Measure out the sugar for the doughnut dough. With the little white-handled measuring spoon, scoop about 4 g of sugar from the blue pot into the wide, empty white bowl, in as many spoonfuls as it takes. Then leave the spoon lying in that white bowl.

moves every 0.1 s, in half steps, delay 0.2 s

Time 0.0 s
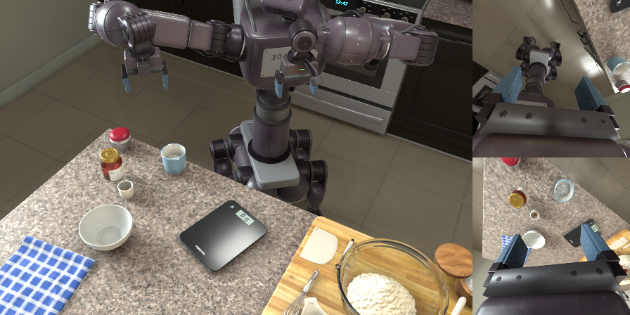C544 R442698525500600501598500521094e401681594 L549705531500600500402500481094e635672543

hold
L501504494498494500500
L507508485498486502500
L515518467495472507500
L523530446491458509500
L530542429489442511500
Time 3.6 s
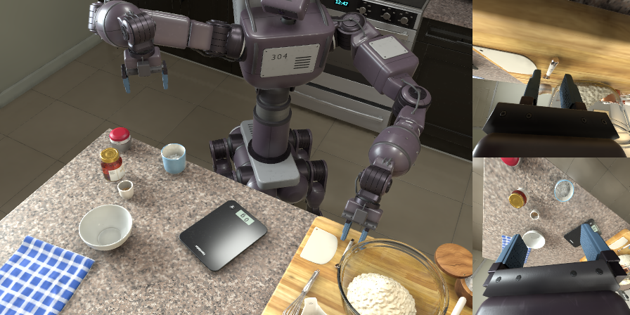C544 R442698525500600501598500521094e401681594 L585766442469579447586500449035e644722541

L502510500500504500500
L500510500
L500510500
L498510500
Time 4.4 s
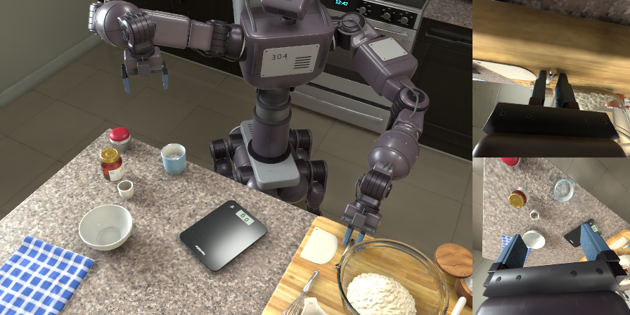C544 R442698525500600501598500521094e401681594 L585770442467579448584500446019e643724542

hold
hold
hold
hold
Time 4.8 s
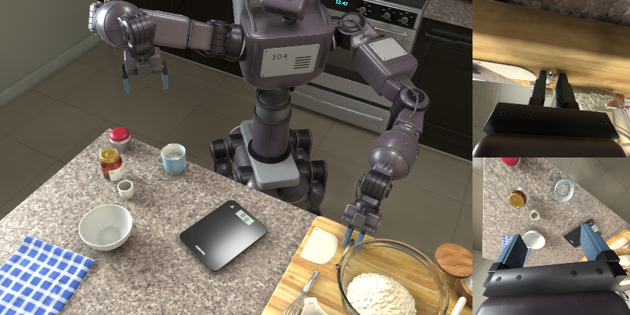C544 R442698525500600501598500521094e401681594 L585770442467579448584500446019e643724542

hold
L500500500500500500488
hold
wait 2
L505500508
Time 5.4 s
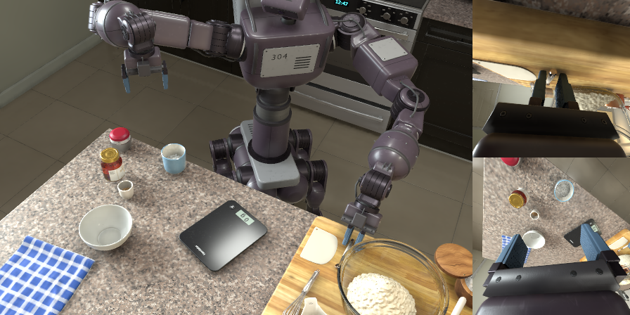C544 R442698525500600501598500521094e401681594 L585770442467579448584500446014e643724542

L508500519
L515500535502502502500
L518500545502504502500
L522500548500504500500
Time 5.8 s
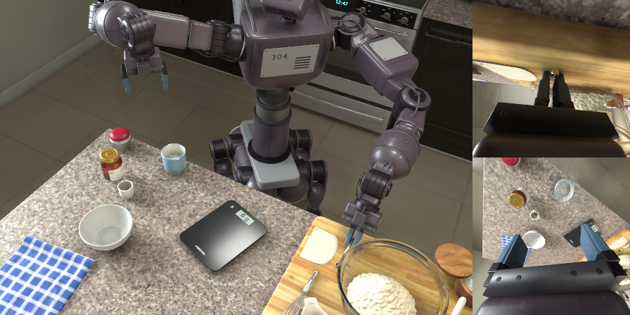C544 R442698525500600501598500521094e401681594 L586770443467579448584499446009e645724542

L520498546
L515500539500502500500
L510500527502502500509
L505500514
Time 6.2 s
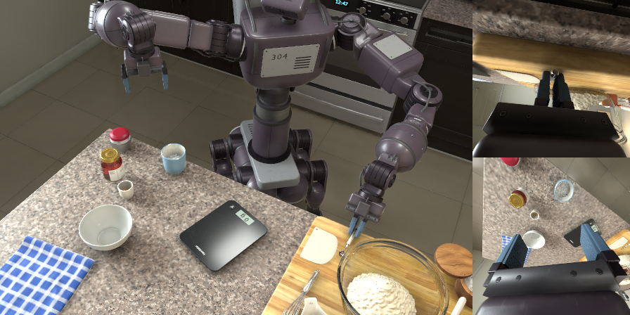C544 R442698525500600501598500521094e401681594 L590770453466579449583500444009e656723548

hold
hold
hold
hold
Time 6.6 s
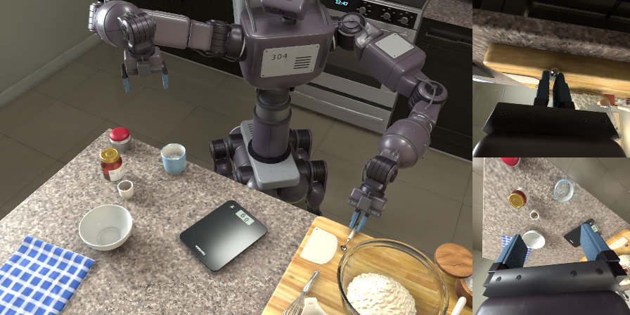C544 R442698525500600501598500521094e401681594 L592770456465579450583500444017e659723550

L498500498
L493502491508500495500
L488502481515500489500
L481502472525500484500
L477506468528500481500
